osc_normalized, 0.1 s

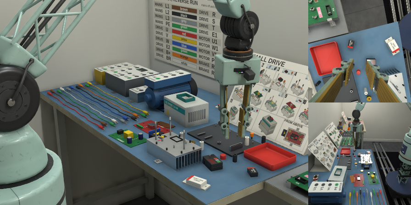R 746 14 137, -1 1 -100, -92 39 2, 40. Base. Camera -235 -977 734, 53 78 -34, 82 -57 -3

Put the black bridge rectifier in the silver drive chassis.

[0.039, -0.113, -0.134, 0.005, -0.007, -0.041, 0.54, 0.000, 0.000, 0.000]
